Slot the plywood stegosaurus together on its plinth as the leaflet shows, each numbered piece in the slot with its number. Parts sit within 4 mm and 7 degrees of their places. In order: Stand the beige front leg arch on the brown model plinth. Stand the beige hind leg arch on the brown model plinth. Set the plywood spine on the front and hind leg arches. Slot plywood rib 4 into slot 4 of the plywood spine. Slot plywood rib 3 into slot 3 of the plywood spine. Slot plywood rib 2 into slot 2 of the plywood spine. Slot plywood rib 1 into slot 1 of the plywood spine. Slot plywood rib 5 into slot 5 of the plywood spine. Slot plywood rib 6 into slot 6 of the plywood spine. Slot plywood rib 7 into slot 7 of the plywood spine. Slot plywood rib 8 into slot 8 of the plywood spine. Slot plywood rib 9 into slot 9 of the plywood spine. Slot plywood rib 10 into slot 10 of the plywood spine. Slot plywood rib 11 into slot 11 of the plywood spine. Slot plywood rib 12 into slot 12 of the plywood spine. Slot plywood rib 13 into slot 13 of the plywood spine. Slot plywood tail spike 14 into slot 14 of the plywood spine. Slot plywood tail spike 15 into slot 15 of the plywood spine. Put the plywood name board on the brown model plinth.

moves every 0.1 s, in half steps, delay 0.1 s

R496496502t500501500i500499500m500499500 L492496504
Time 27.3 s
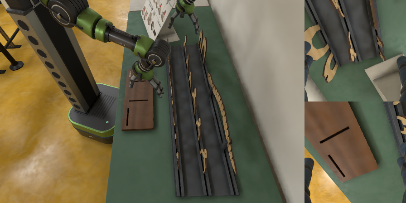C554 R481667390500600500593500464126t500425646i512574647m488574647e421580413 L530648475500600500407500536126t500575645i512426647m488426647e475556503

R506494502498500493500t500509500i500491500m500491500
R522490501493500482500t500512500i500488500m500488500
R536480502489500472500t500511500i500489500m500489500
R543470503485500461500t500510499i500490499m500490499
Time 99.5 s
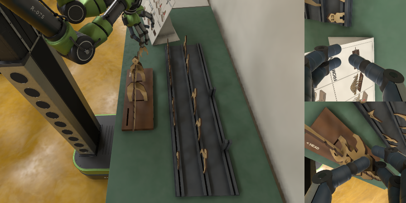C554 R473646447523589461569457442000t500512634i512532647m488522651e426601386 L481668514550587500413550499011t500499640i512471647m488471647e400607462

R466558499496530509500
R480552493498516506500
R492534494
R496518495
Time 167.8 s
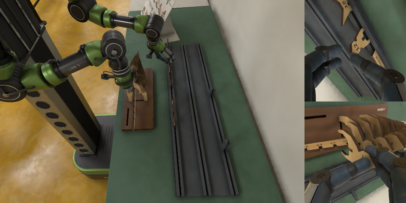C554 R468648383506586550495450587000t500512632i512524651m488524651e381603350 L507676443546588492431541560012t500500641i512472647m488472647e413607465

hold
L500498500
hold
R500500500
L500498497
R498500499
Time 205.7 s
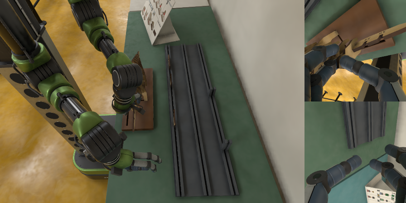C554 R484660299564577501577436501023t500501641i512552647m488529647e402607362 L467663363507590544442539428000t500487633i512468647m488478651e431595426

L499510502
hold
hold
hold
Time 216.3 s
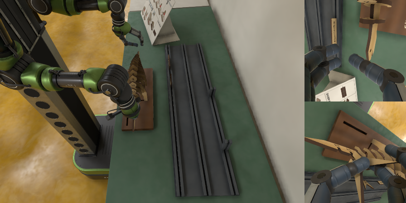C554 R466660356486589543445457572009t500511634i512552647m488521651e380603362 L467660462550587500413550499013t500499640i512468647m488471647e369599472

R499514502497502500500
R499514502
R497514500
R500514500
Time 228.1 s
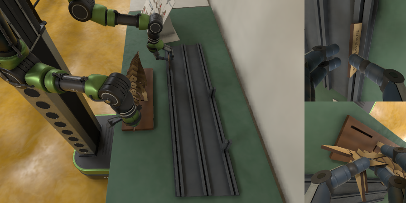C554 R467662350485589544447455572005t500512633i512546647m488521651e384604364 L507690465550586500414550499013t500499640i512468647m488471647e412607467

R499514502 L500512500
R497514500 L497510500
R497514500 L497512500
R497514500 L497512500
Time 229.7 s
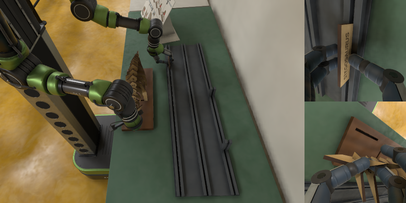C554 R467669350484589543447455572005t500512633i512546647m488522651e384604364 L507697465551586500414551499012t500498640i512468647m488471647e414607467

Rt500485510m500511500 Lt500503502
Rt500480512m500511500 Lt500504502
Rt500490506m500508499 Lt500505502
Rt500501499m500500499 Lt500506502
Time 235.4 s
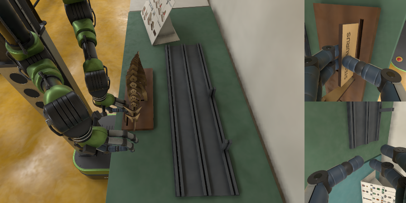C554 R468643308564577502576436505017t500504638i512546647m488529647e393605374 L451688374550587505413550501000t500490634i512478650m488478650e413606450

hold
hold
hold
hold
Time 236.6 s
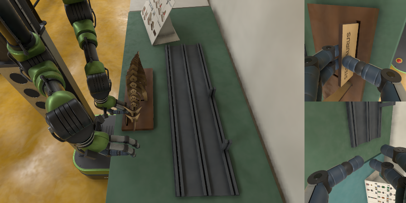C554 R469645307565576501576435501017t500504638i512546647m488529647e394605374 L452691374550586504413550501000t500490634i512478650m488478650e413605449

L500514503
L498510499
L498506499498500499500
L498504499496500499500
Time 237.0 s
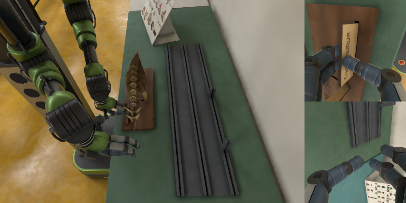C554 R469645307565576501576435501017t500504638i512546647m488529647e394605374 L452693374553585504415553501000t500490634i512478650m488478650e413605449

L499506502493500500500
L499510502493500500500
L499512504
L499510502
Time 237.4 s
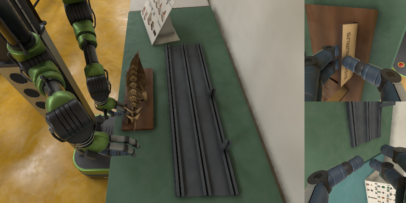C554 R469645307565576501576435501017t500504638i512546647m488529647e394605374 L452694374553585501415553499000t500490634i512478650m488478650e413606450

L499506502
R499498502 L499502502
hold
hold
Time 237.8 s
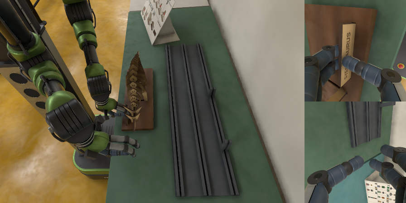C554 R469645307565576501576435501017t500504638i512546647m488529647e394605374 L452696374553585501415553499000t500490634i512478650m488478650e413606450

hold
hold
hold
L498498503
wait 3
Lt500511507i500489500m500489500
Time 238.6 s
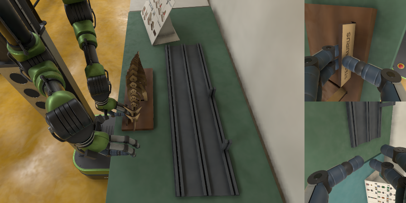C554 R469645307565576501576435501017t500504638i512546647m488529647e394605374 L452696374553585501415553499000t500490634i512478650m488478650e413606450

Lt500519511
Lt500521511i500489500m500489500
L499500502t500511506i500491499m500492499
Lt500500501i500498498m500498498
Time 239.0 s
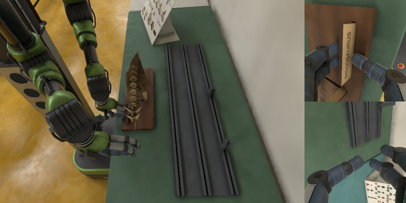C554 R469645307565576501576435501017t500504638i512546647m488529647e394605374 L452695374553585500415553499020t500504642i512467650m488467650e413606450

Lt500495499i500501499m500501499
Lt500491496m500502499
Lt500489494i500502500
Lt500494496i500501499
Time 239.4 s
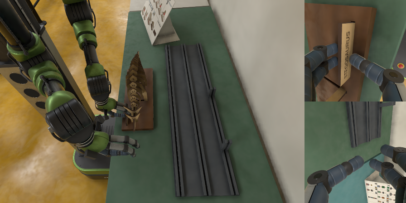C554 R469645307565576501576435501017t500504638i512546647m488529647e394605374 L452696374553585501415553499013t500498640i512467649m488468649e413606450

Lt500501500m500500499
Lt500504502i500499498m500499498
hold
hold
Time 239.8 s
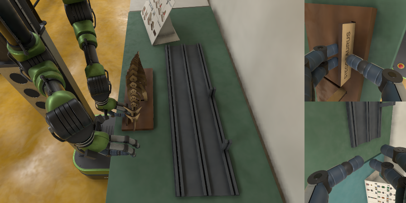C554 R469645307565576501576435501017t500504638i512546647m488529647e394605374 L452696374553585501415553499011t500496639i512468647m488468648e413606450

hold
L499484502
L499466502
L496444502
L494430505499502502500
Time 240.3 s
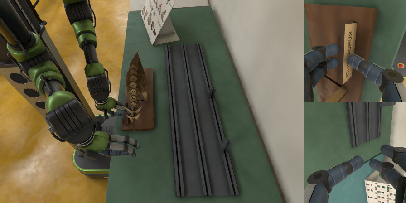C554 R469645307565576501576435501017t500504638i512546647m488529647e394605374 L452694374553585500415553499013t500497639i512467647m488467647e413606451

L476428525495514504500
L458432548489530504500
L445436576486546502500
L442434596486558499500
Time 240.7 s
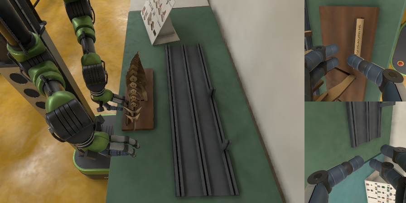C554 R469645306565576501576435501017t500504638i512546647m488529647e394605374 L449683377551586495414552503013t500497639i512467647m488467647e410607460

L443430610486566495500
L449426620488570489500
L454424623491572483500
L458424621493570477500
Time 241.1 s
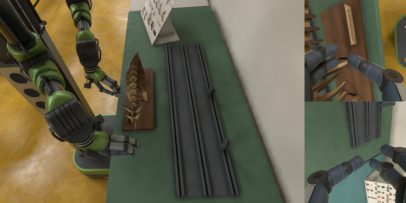C554 R469645307565576501576435501017t500504638i512546647m488529647e394605374 L439671393547583470421554528013t500497639i512467647m488467647e401605486

L464426616494568475500
L469432610494564475500
L473440598495558476500
L478450581496548479500
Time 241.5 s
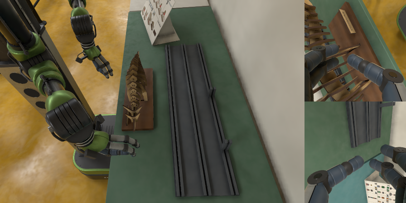C554 R469645307565576501576435501017t500504638i512546647m488529647e394605374 L433659411541576449444565552013t500497639i512467647m488467647e392595511

L486466552497532485500
hold
L497494508
hold
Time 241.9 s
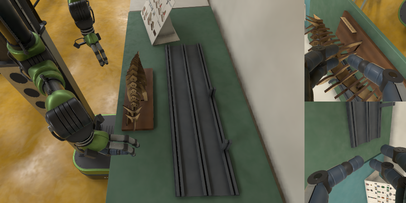C554 R468645307565576501576435501017t500504638i512546647m488529647e394605374 L430652422536571439463570561013t500497639i512467647m488467647e384585523

hold
R500500500
hold
hold
L500500497
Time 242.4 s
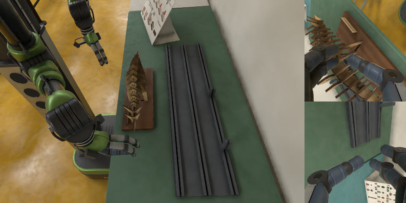C554 R469645307565576501576435501017t500504638i512546647m488529647e394605374 L430652422536571439463571561013t500497639i512467647m488467647e384585523

hold
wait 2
L500500500
hold
hold
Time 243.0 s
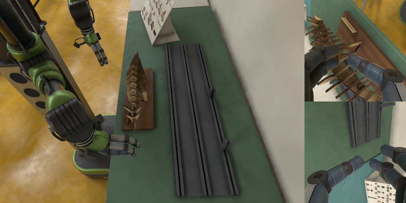C554 R469645307565576501576435501017t500504638i512546647m488529647e394605374 L430653422536571439463571561013t500497639i512467647m488467647e384585523

Rt500467507i500485500m500502500 Lt500533507i500504500m500504500
Rt500460507i500493500m500510500 Lt500541507i500496500m500496500
Rt500455506i500503500m500518500 Lt500545505i500487500m500487500
Rt500469501 Lt500530500i500484500m500484500
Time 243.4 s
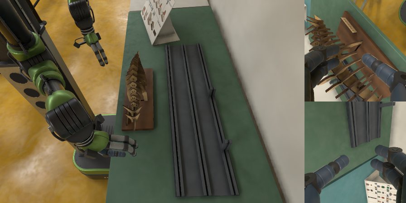C554 R469645307565576501576435501044t500475645i512538647m488534647e394605374 L430653422536571439463571561042t500526646i512467647m488467647e384585523

hold
hold
hold
Ri500501500
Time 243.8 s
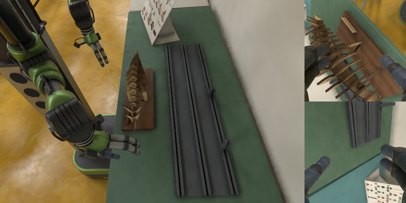C554 R469645307565576501576435501079t500451646i512547647m488547647e394605374 L430653422536571439463571561079t500549645i512453647m488453647e384585523

hold
hold
hold
hold
R500500497
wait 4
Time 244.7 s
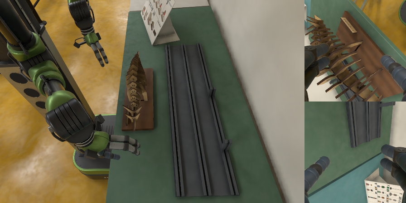C554 R469645307565576501576435501079t500451646i512547647m488547647e394605374 L430653422536571439463571561079t500549645i512453647m488453647e384585523

hold
hold
hold
hold
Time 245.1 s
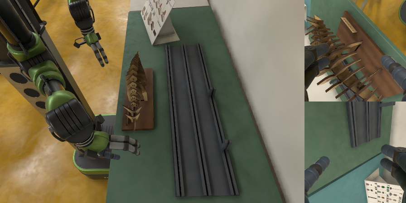C554 R469645307565576501576435501079t500451646i512547647m488547647e394605374 L430653422536571439463571561079t500549645i512453647m488453647e384585523

hold
hold
hold
hold
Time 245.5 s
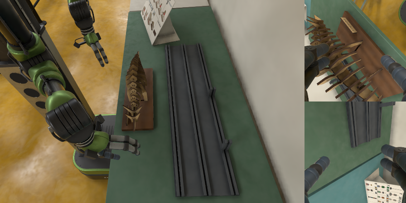C554 R469645307565576501576435501079t500451646i512547647m488547647e394605374 L430653422536571439463571561079t500549645i512453647m488453647e384585523

done
